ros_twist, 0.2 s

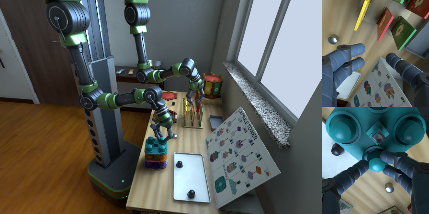R 493 -124 144, -2 -1 -100, -99 12 1, 17, tips 0 -17 145, 12 16 147, -12 17 147. L 521 217 203, 9 -9 -99, 67 74 -1, 30, tips 0 24 146, 12 -23 146, -12 -23 147. Base. Camera 809 -675 722, -44 73 -53, 85 53 3

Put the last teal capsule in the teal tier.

right_twist: {linear: {x: 0.000, y: 0.000, z: 0.000}, angular: {x: 0.00, y: 0.00, z: 0.00}}
right_gripper: {position: 0.002}
right_thumb: {thumb_x: 0.000, thumb_y: -0.018, thumb_z: 0.003}
right_index: {index_x: 0.000, index_y: 0.008, index_z: 0.000}
right_middle: {middle_x: 0.000, middle_y: 0.010, middle_z: 0.000}
left_twist: {linear: {x: -0.024, y: 0.014, z: -0.004}, angular: {x: 0.04, y: 0.02, z: 0.09}}
left_gripper: {position: 0.030}
left_thumb: {thumb_x: 0.000, thumb_y: 0.000, thumb_z: 0.000}
left_index: {index_x: 0.000, index_y: 0.000, index_z: 0.000}
left_middle: {middle_x: 0.000, middle_y: 0.000, middle_z: 0.000}
cmd_vel: {linear: {x: 0.000, y: 0.000}, angular: {z: 0.00}}
